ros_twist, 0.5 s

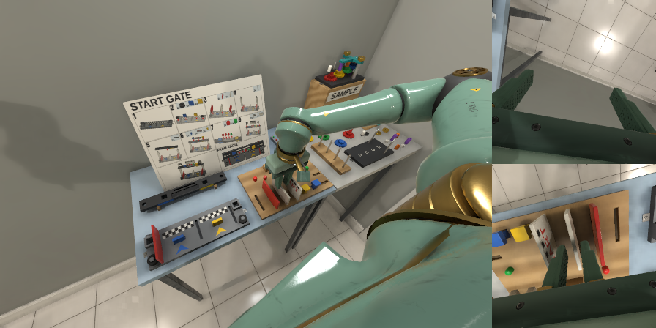R 360 -330 75, -1 0 -100, 17 99 0, 20. L 474 338 250, 0 0 -100, 0 100 0, 110. Base. Camera 156 -46 529, 54 -39 -74, -58 -81 0

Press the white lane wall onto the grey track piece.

right_twist: {linear: {x: 0.000, y: 0.001, z: -0.060}, angular: {x: 0.00, y: -0.02, z: 0.00}}
right_gripper: {position: 0.020}
left_twist: {linear: {x: 0.000, y: 0.000, z: 0.000}, angular: {x: 0.00, y: 0.00, z: 0.00}}
left_gripper: {position: 0.110}
cmd_vel: {linear: {x: 0.000, y: 0.000}, angular: {z: 0.000}}
